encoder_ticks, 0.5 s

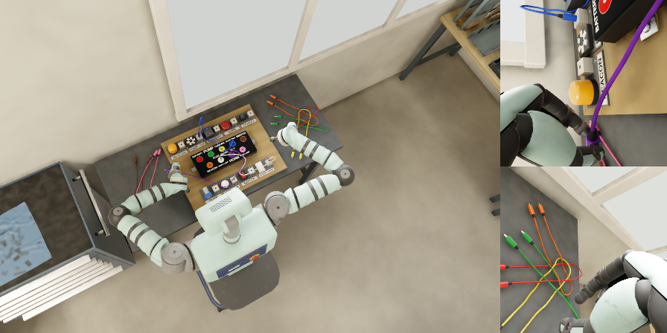R joints 118 121 -108 130 -149 104 -146, 358 -501 1061, -17 -19 -97, 77 -64 0, 11, tips 13 23 104, 13 56 105, 5 37 63. L joints 78 46 -82 115 53 -93 74, 513 90 905, 37 43 -83, -76 65 0, 1, tips 13 -29 104, 14 -48 105, 5 -38 53. Torso joints 244. Base. Camera -148 141 2694, 26 -22 -94, -47 -88 7
3386,3428,818,3527,347,3228,390,11,13,23,104,13,56,105,5,37,63,2939,2567,1112,3362,2655,990,2888,1,13,-29,104,14,-48,105,5,-38,53,244,0,0,2048

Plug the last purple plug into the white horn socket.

3386,3427,817,3527,348,3227,390,11,13,23,104,13,56,106,5,37,63,2993,2559,1256,3224,2916,1102,2908,1,16,-50,95,17,-28,96,5,-38,53,244,0,0,2048
